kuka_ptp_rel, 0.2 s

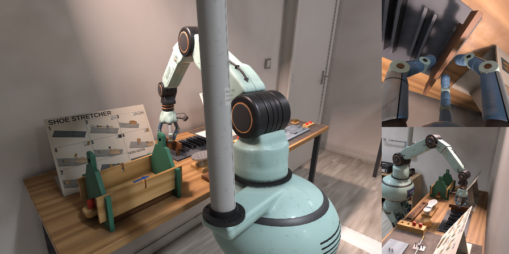R joints 13 47 79 2 48 -104, 574 -133 85, 0 0 -100, 0 100 0, 37, tips 0 -27 146, 23 13 147, -23 13 146. Torso joints 299. Base. Camera -367 546 510, 72 -63 -30, -66 -75 -1

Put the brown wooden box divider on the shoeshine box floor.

PTP_REL {A1 0.05, A2 1.31, A3 -0.27, A4 0.33, A5 -0.89, A6 -0.32}
GRIP(37.5)
